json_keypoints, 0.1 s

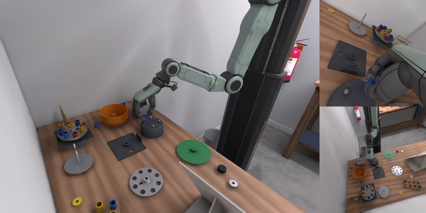R 562 -206 957, 0 0 -100, 91 -42 0, 10, tips 20 41 148, 31 70 149, 8 72 150, -14 52 67. Base. Camera 969 372 1401, -57 -66 -48, -77 64 3
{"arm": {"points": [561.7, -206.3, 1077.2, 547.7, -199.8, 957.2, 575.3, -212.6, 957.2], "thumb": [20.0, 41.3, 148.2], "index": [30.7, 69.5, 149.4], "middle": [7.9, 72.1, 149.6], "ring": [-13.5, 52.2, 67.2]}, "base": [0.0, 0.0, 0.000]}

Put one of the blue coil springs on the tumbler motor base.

{"arm": {"points": [561.1, -204.2, 1067.1, 551.9, -199.9, 947.1, 570.1, -208.3, 947.1], "thumb": [20.8, 50.0, 145.4], "index": [30.3, 66.1, 148.4], "middle": [7.8, 67.1, 147.6], "ring": [-13.5, 52.3, 67.2]}}
